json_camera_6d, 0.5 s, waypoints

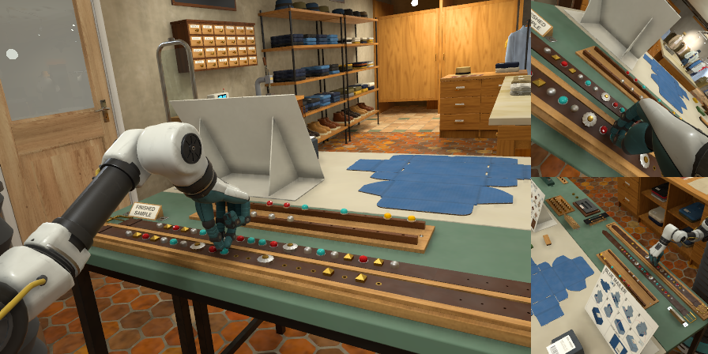R -78 116 727, 10 96 27, 47 -29 84, 0, tips 15 40 125, 24 51 125, 6 50 124, -10 40 66, -21 39 59. Base. Camera 343, -10 -96 -27
{"arm": {"position": [-0.078, 0.116, 0.727], "rotation": [-0.878, -0.044, 0.477, 0.469, -0.287, 0.835], "gripper": 0.000, "thumb": [0.015, 0.040, 0.125], "index": [0.024, 0.051, 0.125], "middle": [0.006, 0.050, 0.124], "ring": [-0.010, 0.040, 0.066], "little": [-0.021, 0.039, 0.059]}, "base": [0.000, 0.000, 0.000]}

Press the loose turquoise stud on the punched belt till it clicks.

{"arm": {"position": [-0.078, 0.139, 0.730], "rotation": [-0.878, -0.046, 0.477, 0.470, -0.282, 0.837], "gripper": 0.000, "thumb": [0.016, 0.048, 0.122], "index": [0.023, 0.046, 0.124], "middle": [0.006, 0.046, 0.124], "ring": [-0.010, 0.040, 0.061], "little": [-0.021, 0.039, 0.055]}, "base": [0.000, 0.000, 0.000]}
